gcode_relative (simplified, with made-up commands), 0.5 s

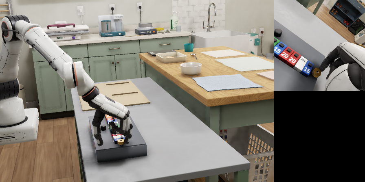R 492 -502 82, -6 0 -100, 100 -2 -6, 49, tips 22 19 176, 21 117 177, 9 62 105, -14 57 94, -30 55 85. Base. Camera 334 -1684 605, 20 94 -27, 97 -23 -5

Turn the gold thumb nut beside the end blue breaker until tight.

G91 G1 X-30.5 Y0.2 Z-0.4 A0.0 B0.0 C0.0 S47.2
M100 (index) 0.5 -2.1 1.0
